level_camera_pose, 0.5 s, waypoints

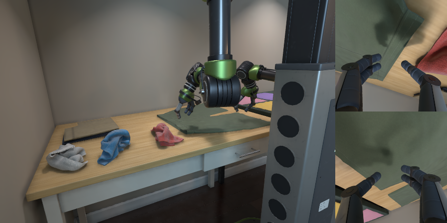R 417 289 1056, -21 94 26, -97 -19 -12, 44, tips 0 -31 145, 12 30 147, -12 30 147. L 72 277 958, -12 92 37, -76 15 -63, 43, tips 0 31 146, 12 -29 146, -12 -29 146. Base. Camera 1184, -1 26 97, 100 5 0
R604572514479594526403481488044t500500500i500500500m500500500 L518569490488592537424515437043t500500500i500500500m500500500 B500500500

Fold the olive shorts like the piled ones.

R630570489494599513409500459044t500500501 L528570473491597523409501459044
